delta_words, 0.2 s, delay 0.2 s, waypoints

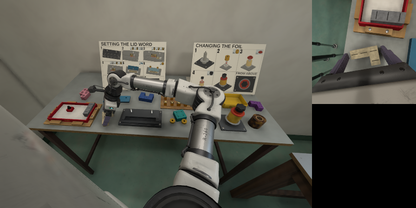R -260 474 404, -45 88 -14, -30 0 95, 95. Base. Camera 510, 0 70 72, 100 0 0

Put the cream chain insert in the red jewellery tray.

R down 5 tipaway 0 close 17 B500500500
